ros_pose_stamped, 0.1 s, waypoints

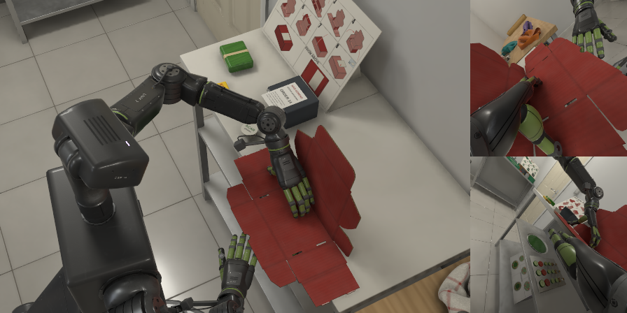R 294 -5 767, 24 33 -91, 40 82 41, 29, tips 55 104 74, 27 144 97, 4 153 102, -18 144 98, -40 123 86. L 484 146 846, 2 -2 -100, -10 100 -2, 96, tips 15 37 105, 21 -130 107, 4 -133 107, -13 -131 104, -31 -125 84. Base. Camera 89 -696 2244, 18 58 -80, 95 -32 -2
right_pose: {position: {x: 0.2943, y: -0.0047, z: 0.7669}, orientation: {x: 0.229, y: 0.950, z: 0.194, w: 0.081}}
right_gripper: {position: 0.0295}
right_thumb: {thumb_x: 0.0551, thumb_y: 0.1040, thumb_z: 0.0744}
right_index: {index_x: 0.0265, index_y: 0.1439, index_z: 0.0968}
right_middle: {middle_x: 0.0041, middle_y: 0.1531, middle_z: 0.1022}
right_ring: {ring_x: -0.0175, ring_y: 0.1444, ring_z: 0.0976}
right_little: {little_x: -0.0399, little_y: 0.1227, little_z: 0.0857}
left_pose: {position: {x: 0.4839, y: 0.1458, z: 0.8458}, orientation: {x: -0.048, y: 0.999, z: -0.009, w: 0.010}}
left_gripper: {position: 0.0960}
left_thumb: {thumb_x: 0.0154, thumb_y: 0.0373, thumb_z: 0.1051}
left_index: {index_x: 0.0212, index_y: -0.1297, index_z: 0.1069}
left_middle: {middle_x: 0.0042, middle_y: -0.1328, middle_z: 0.1068}
left_ring: {ring_x: -0.0126, ring_y: -0.1309, ring_z: 0.1045}
left_little: {little_x: -0.0306, little_y: -0.1246, little_z: 0.0837}
base: {forward: 0.0000, left: 0.0000, turn_left: 0.000}

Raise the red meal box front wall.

right_pose: {position: {x: 0.2956, y: -0.0040, z: 0.8010}, orientation: {x: 0.228, y: 0.951, z: 0.195, w: 0.077}}
right_gripper: {position: 0.0289}
right_index: {index_x: 0.0264, index_y: 0.1429, index_z: 0.0967}
right_ring: {ring_x: -0.0176, ring_y: 0.1439, ring_z: 0.0975}
right_little: {little_x: -0.0399, little_y: 0.1227, little_z: 0.0847}
left_pose: {position: {x: 0.4810, y: 0.1484, z: 0.8286}, orientation: {x: -0.047, y: 0.999, z: 0.000, w: 0.000}}
left_thumb: {thumb_x: 0.0134, thumb_y: 0.0323, thumb_z: 0.1091}
left_index: {index_x: 0.0210, index_y: -0.1296, index_z: 0.1071}
left_middle: {middle_x: 0.0022, middle_y: -0.1218, middle_z: 0.1139}
left_ring: {ring_x: -0.0124, ring_y: -0.1313, ring_z: 0.1045}
left_little: {little_x: -0.0309, little_y: -0.1255, little_z: 0.0829}
base: {forward: -0.0002, left: 0.0003, turn_left: 0.000}
